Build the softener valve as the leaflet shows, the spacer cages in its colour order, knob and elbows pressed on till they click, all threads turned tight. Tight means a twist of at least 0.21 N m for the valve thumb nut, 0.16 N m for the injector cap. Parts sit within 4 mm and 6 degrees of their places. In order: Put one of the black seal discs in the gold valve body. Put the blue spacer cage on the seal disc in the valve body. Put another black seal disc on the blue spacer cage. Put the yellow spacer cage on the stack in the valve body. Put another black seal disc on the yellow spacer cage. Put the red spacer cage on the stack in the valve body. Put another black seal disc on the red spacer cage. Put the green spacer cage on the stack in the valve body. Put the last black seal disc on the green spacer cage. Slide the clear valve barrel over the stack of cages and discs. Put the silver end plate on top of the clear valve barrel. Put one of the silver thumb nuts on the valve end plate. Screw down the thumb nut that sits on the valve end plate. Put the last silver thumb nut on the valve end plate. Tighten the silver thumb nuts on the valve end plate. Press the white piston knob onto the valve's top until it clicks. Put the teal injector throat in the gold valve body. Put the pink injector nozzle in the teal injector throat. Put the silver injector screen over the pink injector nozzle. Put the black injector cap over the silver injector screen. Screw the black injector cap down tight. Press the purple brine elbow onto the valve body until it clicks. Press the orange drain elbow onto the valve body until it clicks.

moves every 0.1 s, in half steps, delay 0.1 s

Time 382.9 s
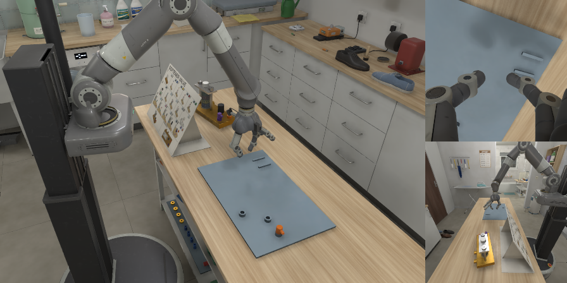C535 R533708527503600503577496564034t500470676i530622659m500527678r470624657e474559507

R530504376498494499500
R530504376498494499500
R531502379500492500500
R531502379500492500500
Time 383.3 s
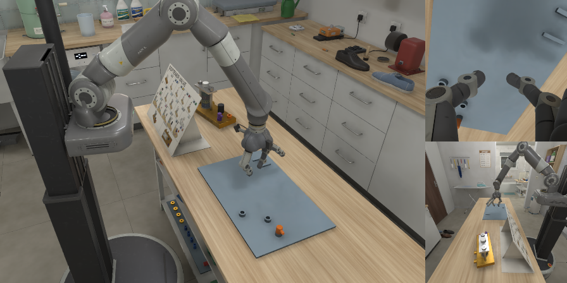C535 R540708499503600503573496569034t500470676i530622659m500527678r470624657e476562491

R529504378500494500500
R530504376500494500500
R531506379498494499500
R530508380499496497500
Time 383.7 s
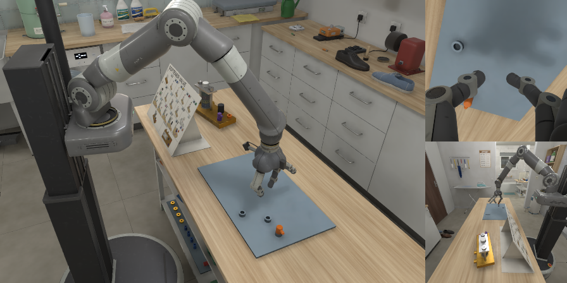C535 R547709472502600503569496572034t500470676i530622659m500527678r470624657e478569475

R528510386501496498500
R523514408
R516516435498498499500
R509510469
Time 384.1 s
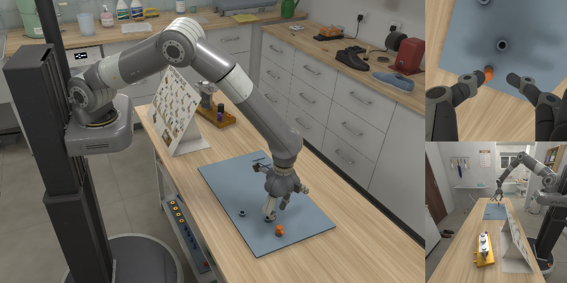C535 R552712449503600504567495574034t500470676i530622659m500527678r470624657e479578464

hold
R500498500
hold
R500502500
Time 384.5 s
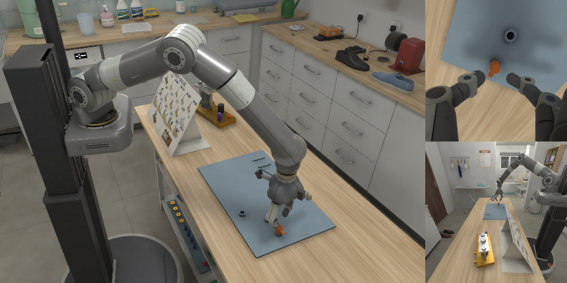C535 R553713447503600503566496575034t500470676i530622659m500527678r470624657e479578464

R500516500500498500500
R500530500
R500536500
R500534500
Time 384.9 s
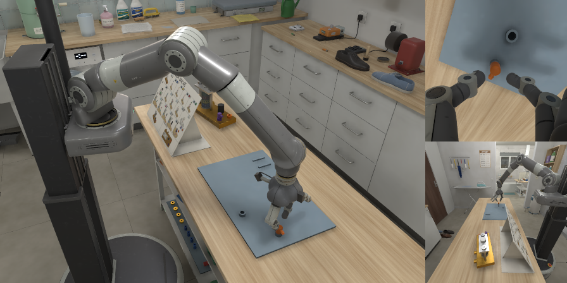C535 R553717447503600503566496575034t500470676i530622659m500527678r470624657e481582463

R499530502
R499526502
R502514501
R500504500
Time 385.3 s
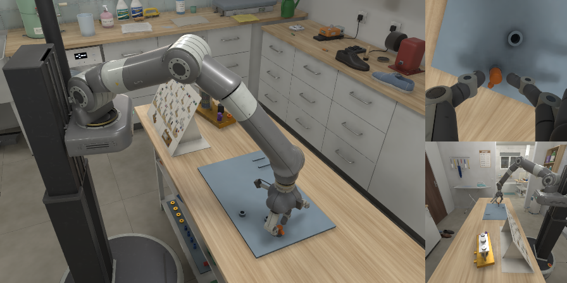C535 R553723447503600503566496575034t500470676i530622659m500527678r470624657e482586462

hold
Rt500504500i500503498m500496500
Rt500505500m500495500
Rm500495500
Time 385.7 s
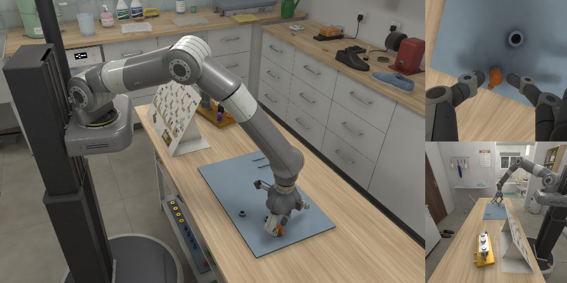C535 R553723447503600503566496575031t500471676i530623658m500526678r470624657e482585462

Rt500505500m500495500
Rt500505500m500495500
Rm500495500
Rt500505500m500495500
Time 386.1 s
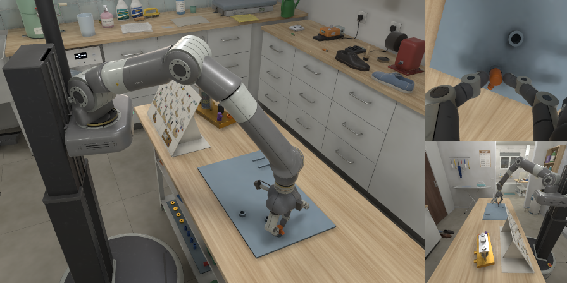C535 R553723447503600503566496575020t500477676i530625657m500520678r470624657e482585462

Rt500503499m500495498
Rt500509496i500495505m500485493r500495504
Rt500516493i500493506m500475488r500493506
R500498500t500518492i500493506m500473487r500492506
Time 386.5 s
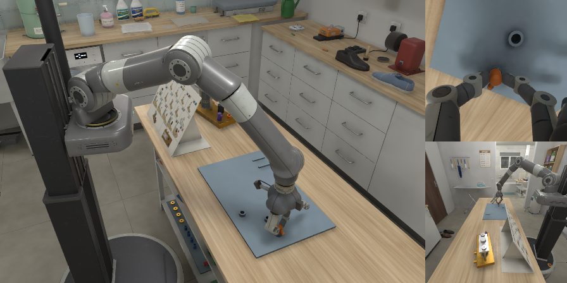C535 R553723447503600503566496575015t500479675i530619662m500518677r470619661e482585462

R500484500t500518493i500490508m500473488r500492506
R500470500i500493505r500492506
R500464500i500495503r500492505
R500466500i500497502r500492505
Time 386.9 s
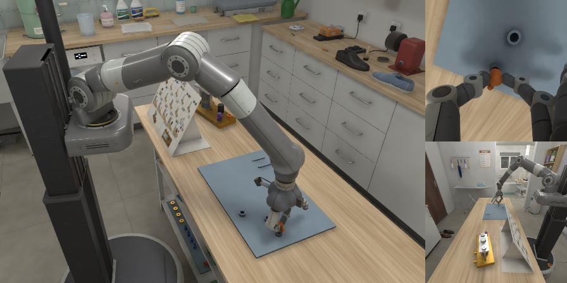C535 R553718447503600503566496575015t500479675i530608670m500518677r470611667e481582463

R500480500r500492505
Rr500492505
R500500500r500492505
Rr500492504
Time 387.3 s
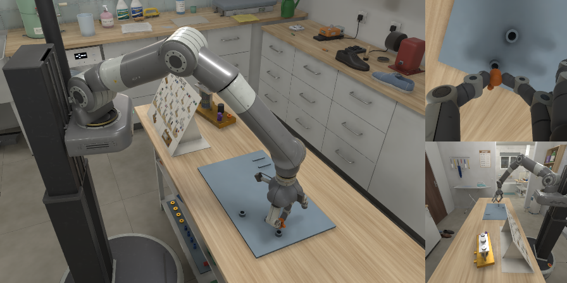C535 R553716447503600503566496575015t500479675i530605672m500518677r470600674e480580463

R498498506
R496498526500498500500
R492498555r500497501
R486498587500498500500
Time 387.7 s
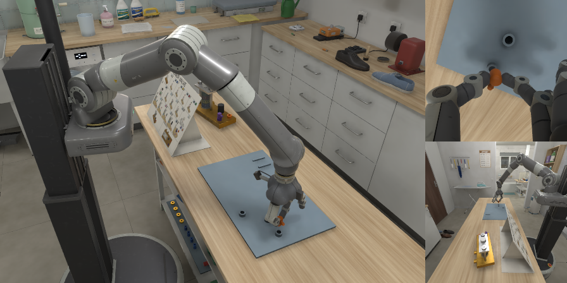C535 R552715453503600503565495576015t500479675i530605672m500518677r470596676e480578466

R481496609
R479494619500498500500
R480494622500496500500
R479496619
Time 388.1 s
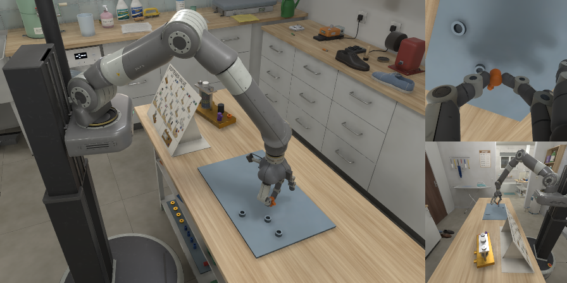C535 R548714478504600503564495577015t500479675i530605672m500518677r470594676e480571479

R479498619501496503500
R480496622
R477496623500496500500
R478494621500496500500
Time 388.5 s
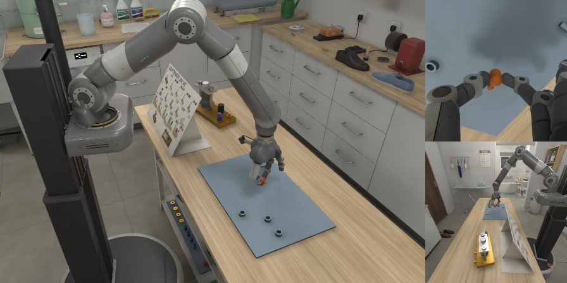C535 R543714505503600503562496579015t500479675i530605672m500518677r470594676e480567494

R478496621502496501500
R480498622502494501500
R481496620
R480494622500496500500
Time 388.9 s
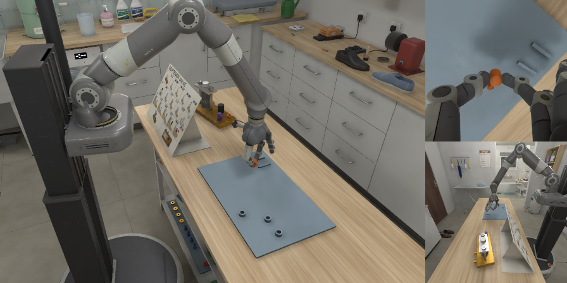C535 R538713532503600504559495581015t500479675i530605672m500518677r470594676e479565509

R480494622500496500500
R479496619500496500500
R479496619500496500500
R478496621500494500500
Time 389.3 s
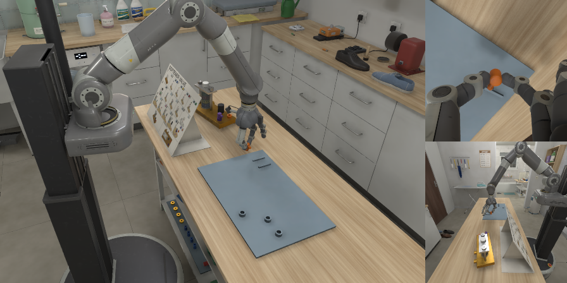C535 R533712558502600503557496582015t500479675i530606672m500518677r470594676e477566525

R478496621
R481496620500496500500
R481496620501496498500
R478496621503496499500
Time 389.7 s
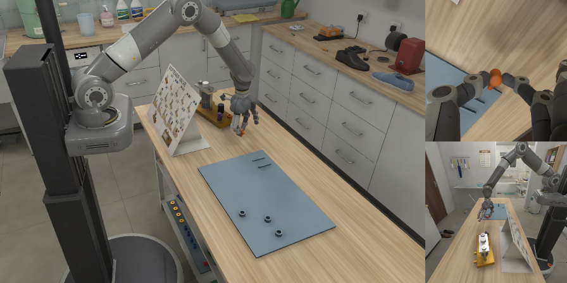C535 R529711585502600503554496584015t500479675i530606672m500518677r470594676e473571540

R478496621502496501500
R479498619500496500500
R481500620
R479500619501498498500
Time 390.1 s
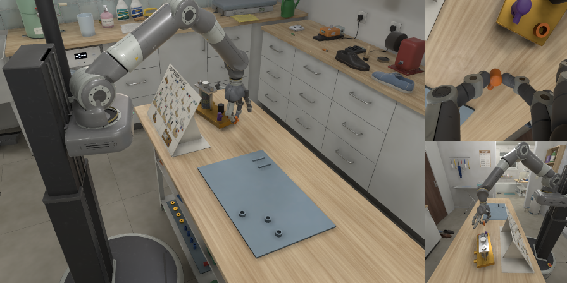C535 R524711612502600503552496585015t500479675i530606672m500518677r470594676e470579555

R479502613503496499500
R485508589
R491512559
R496508531
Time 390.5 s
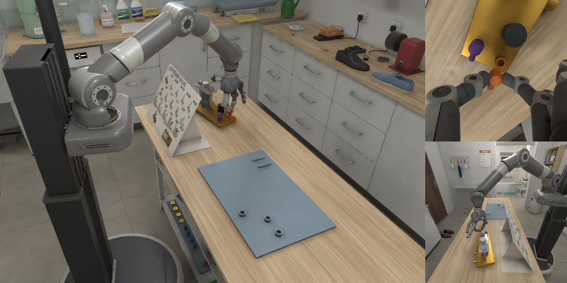C535 R520712632502600503551496586015t500479675i530606672m500518677r470594676e467589565

hold
hold
hold
R501508498
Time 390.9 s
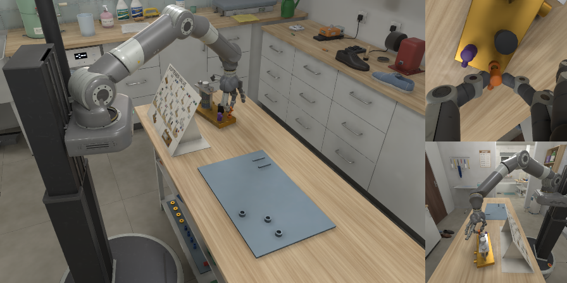C535 R520713633503600504551495586015t500479675i530606672m500518677r470594676e467590566

R499516497500502500500
R499520497
R500518500
R500510500
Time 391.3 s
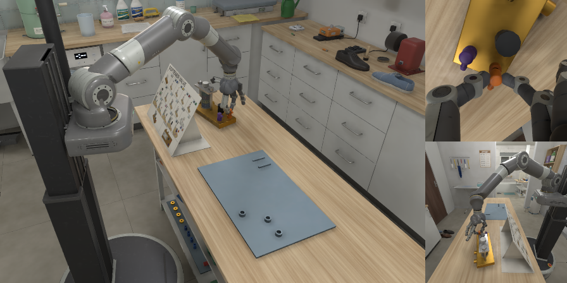C535 R520717633502600504551496586015t500479675i530606672m500518677r470594676e467592566

hold
R501500498
hold
hold
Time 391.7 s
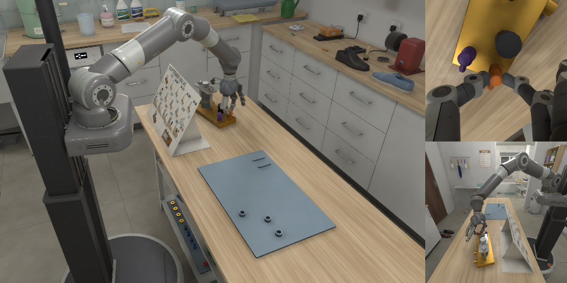C535 R520717633502600504551495586015t500479675i530606672m500518677r470594676e467592566

hold
R501510498t500523490m500465482
R501522498t500525489m500463480
R503528499m500462479
R503536497t500525489
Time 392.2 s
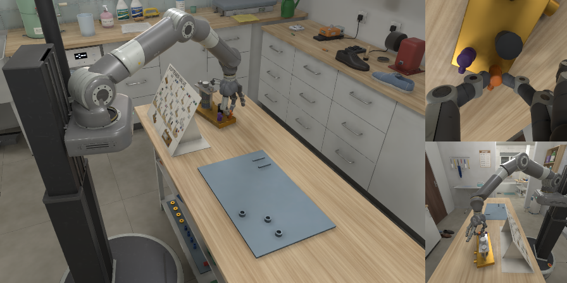C535 R520718633503600504551495586014t500480675i530606672m500517677r470594676e468593567

R503536497
R503532497
R503520497
R503508497
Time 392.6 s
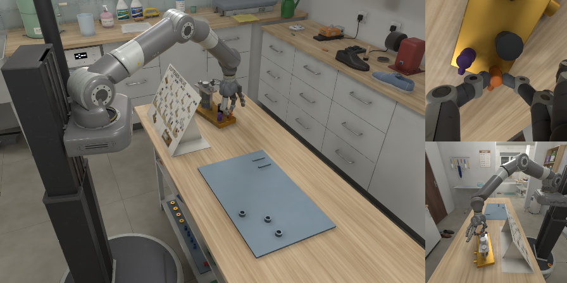C535 R519718633503600504551495586014t500480674i530606672m500517677r470594676e467593567

R503506497
hold
hold
R503498497
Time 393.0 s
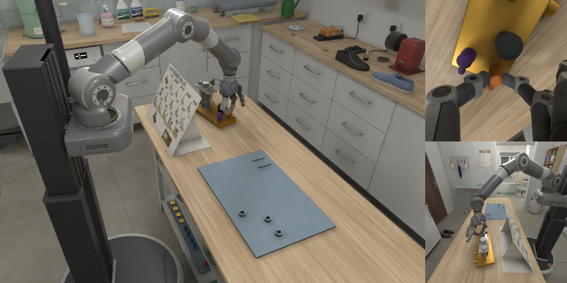C535 R519718633502600504551495586014t500480675i530606672m500517677r470594676e467593567

R503490497
R503490497
hold
R503490499
hold
R503492499t500519492i500502499m500470486
R503494499500500500500t500507497i500501500m500489496
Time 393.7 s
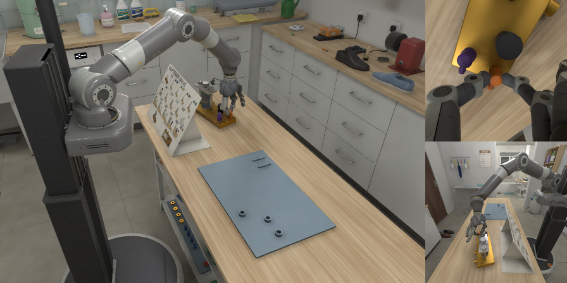C535 R519718633502600504551496586014t500480675i530606672m500518677r470594676e467593567

R503498499t500499500m500501500
Rt500498500m500502500
Rt500497500m500503500
Rt500497500m500504500
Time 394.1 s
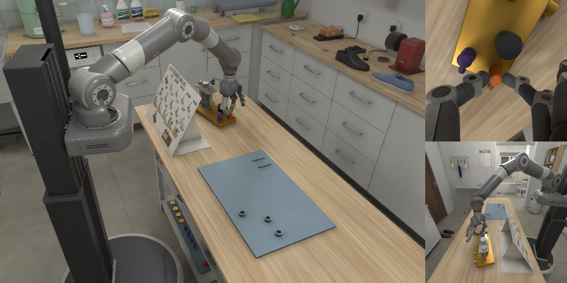C535 R520718633502600504551496586019t500477675i530605672m500520678r470594676e467593567

R501496498t500496500i500506496m500504500r500509496
R500474500t500488500i500512491m500512500r500519490
R498444499t500483500i500510493m500517500r500520489
R500408500497500501500t500485500i500513490m500515500r500517488
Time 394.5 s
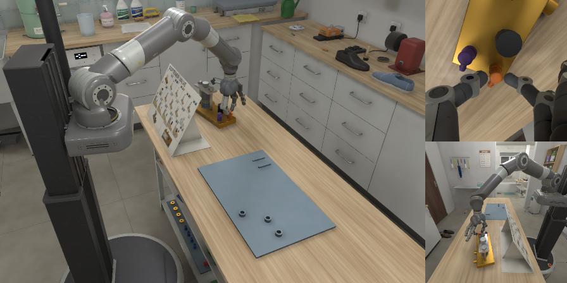C535 R520714633502600504551496586034t500470676i530611668m500528678r470607670e466589565

R500384500495500502500r500512490
R499374502i500509492m500504500r500509492
R499378502496500505500
R500404500i500504496r500504497
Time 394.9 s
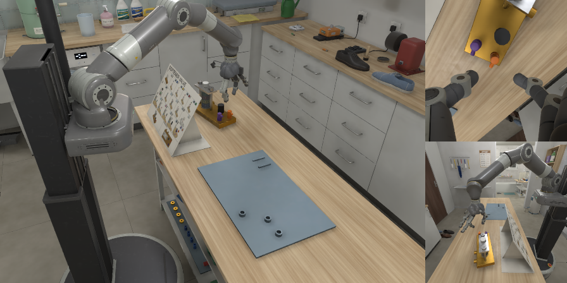C535 R520689633502600502551497586058t500458676i530621660m500540678r470622659e462577562

R500438500497500503500i500505496
R500470500
hold
Ri500501499
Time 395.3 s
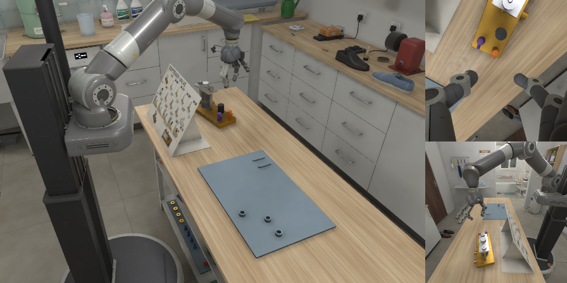C535 R520677633500600500551500586059t500458676i530624658m500540678r470625657e461574561

hold
hold
hold
hold
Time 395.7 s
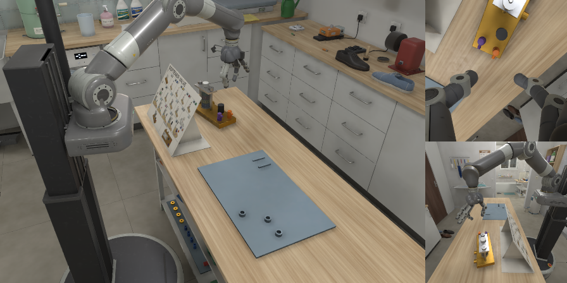C535 R520677633500600500551500586059t500458676i530625657m500540678r470625657e461574561

hold
hold
hold
hold
